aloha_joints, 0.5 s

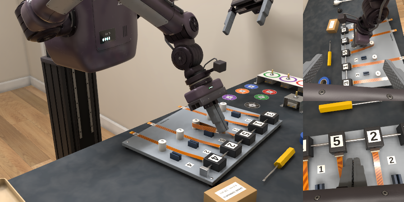R joints 119 8 -127 106 -58 -15 10, 544 -40 53, 57 -6 -82, -10 -100 0, 1. L joints 110 64 -86 103 -64 42 -140, 499 146 283, 10 -75 -65, -92 19 -36, 110. Torso joints 599. Camera 917 -790 485, -58 71 -39, 79 62 -3
[1.922, 1.116, -1.498, 1.794, -1.116, 0.740, -2.452, 1.00, 2.085, 0.145, -2.217, 1.848, -1.010, -0.255, 0.176, 0.01, 0.599]

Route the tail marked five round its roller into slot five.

[1.922, 1.116, -1.498, 1.793, -1.117, 0.741, -2.453, 1.00, 2.064, 0.175, -2.217, 1.802, -0.972, -0.165, 0.084, 0.00, 0.599]
